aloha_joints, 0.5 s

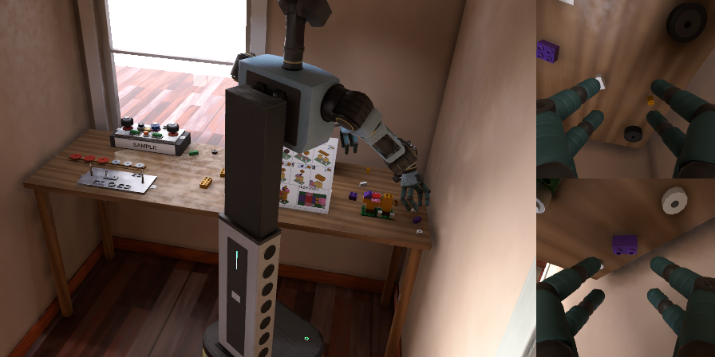R joints 42 21 -60 57 24 -95 42, 499 -305 872, -10 -53 -84, 98 -17 0, 46, tips 19 -31 131, 19 31 131, -19 31 131, -19 -30 131. L joints 61 23 -78 75 64 -73 -78, 539 75 960, 11 -12 -99, 64 77 -2, 47, tips 18 31 131, 19 -32 131, -19 -31 131, -19 30 131. Torso joints 864. Base. Camera -1075 -1017 1904, 62 60 -50, 72 -70 5
[1.062, 0.407, -1.369, 1.314, 1.111, -1.274, -1.368, 0.42, 0.018, 0.031, 0.131, 0.019, -0.032, 0.131, -0.019, -0.031, 0.131, -0.019, 0.030, 0.131, 0.740, 0.369, -1.048, 0.986, 0.423, -1.652, 0.741, 0.41, 0.019, -0.031, 0.131, 0.019, 0.031, 0.131, -0.019, 0.031, 0.131, -0.019, -0.030, 0.131, 0.864, 0.000, 0.000, 0.000]

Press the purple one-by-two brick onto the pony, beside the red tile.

[1.062, 0.406, -1.369, 1.312, 1.112, -1.274, -1.369, 0.42, 0.018, 0.032, 0.131, 0.019, -0.031, 0.131, -0.019, -0.030, 0.131, -0.019, 0.030, 0.131, 0.720, 0.360, -1.052, 0.904, 0.411, -1.563, 0.727, 0.30, 0.019, -0.028, 0.131, 0.019, 0.026, 0.130, -0.019, 0.025, 0.130, -0.019, -0.025, 0.131, 0.864, 0.000, 0.000, 0.000]
